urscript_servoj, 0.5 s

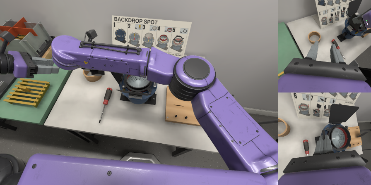R joints 96 -23 89 61 7 143 19, 485 142 989, 48 -40 -78, -7 -90 43, 5. L joints 79 109 103 120 111 58 -60, 453 382 1012, 55 -53 -65, -69 -72 0, 42. Torso joints 710. Base. Head 4 59. Camera 118 6 1410, 51 4 -86, 8 -100 0
servoj([1.6718, -0.4082, 1.5541, 1.0628, 0.1149, 2.4965, 0.3342]) # right
rq_move(241) # right
servoj([1.3763, 1.9046, 1.7920, 2.0961, 1.9392, 1.0186, -1.0541]) # left
rq_move(142) # left
set_torso([0.710])
set_base([0.000, 0.000, 0.0000])
set_head([0.0785, 1.0286])

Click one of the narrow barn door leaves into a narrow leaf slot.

servoj([1.6457, -0.4087, 1.5471, 1.0591, 0.1080, 2.4774, 0.3499]) # right
rq_move(255) # right
servoj([1.3747, 1.8977, 1.7930, 2.0900, 1.9369, 1.0198, -1.0523]) # left
set_base([0.000, 0.000, -0.0001])
